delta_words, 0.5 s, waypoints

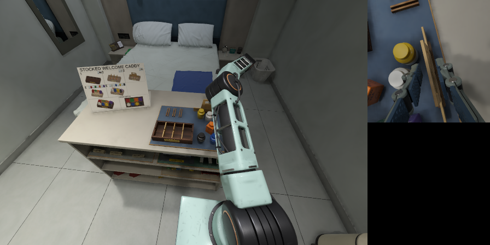R 183 572 677, -46 89 5, 11 0 99, 26. Base. Camera 1479, 0 76 64, 100 0 0

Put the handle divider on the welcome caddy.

R down 7 tipaway 0 close 26 B500500500
